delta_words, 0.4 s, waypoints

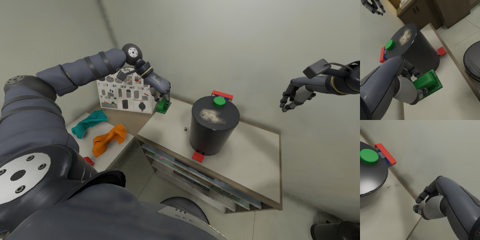R 354 285 292, 0 100 -1, 13 1 99, 0, tips 15 38 125, 16 56 125, 7 44 74, -10 40 66, -22 39 59. L -83 385 416, 2 100 0, -93 2 36, 10, tips 15 -30 124, 15 -66 125, 7 -45 63, -10 -42 56, -22 -42 51. Base. Camera 635, 0 77 63, 100 0 0

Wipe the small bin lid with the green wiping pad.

R right 0t500500500i500500500m500500499r500501500l500500499 L right 121 up 58 near 42 cw 5 tipright 1 close 10t502469487i506533486m500500500r500499500l500500500
